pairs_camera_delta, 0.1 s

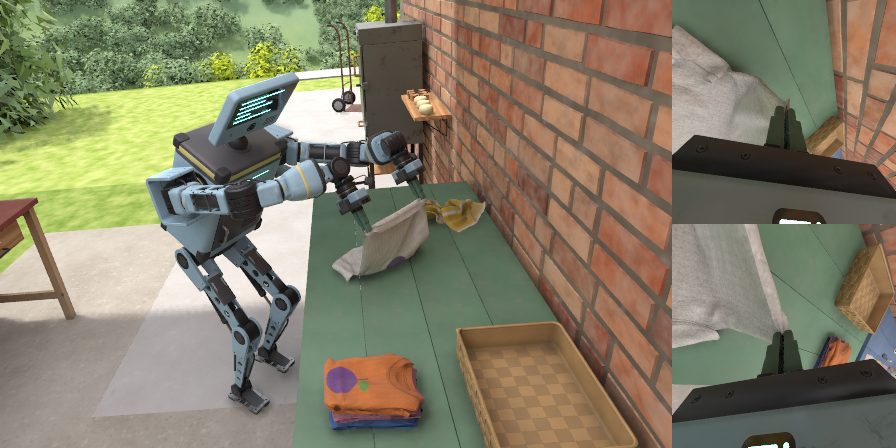R 97 15 1557, 46 89 1, 54 -27 -80, 3. L 297 -96 1736, 47 89 2, 55 -27 -79, 3. Base. Camera 1717, -9 -89 -45

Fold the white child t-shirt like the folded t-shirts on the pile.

R: position x=-12 y=-3 z=+9 rotation rx=+0.2 ry=-0.1 rz=+0.2 grip=-3 | L: position x=-12 y=-3 z=+8 rotation rx=+0.1 ry=+0.0 rz=+0.2 grip=-3 | base forward=+13 left=-2 turn_left=+0.1
